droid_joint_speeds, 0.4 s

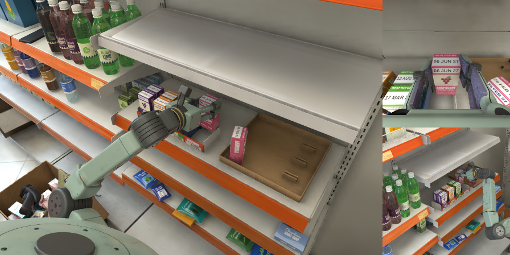R joints -58 90 39 123 108 74 -38, 735 -54 909, 87 -41 -27, -43 -90 0, 51. Torso joints 281. Base. Camera 70 -172 1417, 72 19 -67, 22 -97 -4

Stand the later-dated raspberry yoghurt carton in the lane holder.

[-0.09, -0.18, 0.11, 0.13, 0.07, -0.04, 0.04, 0.59, 0.000, 0.000, 0.000, 0.000]
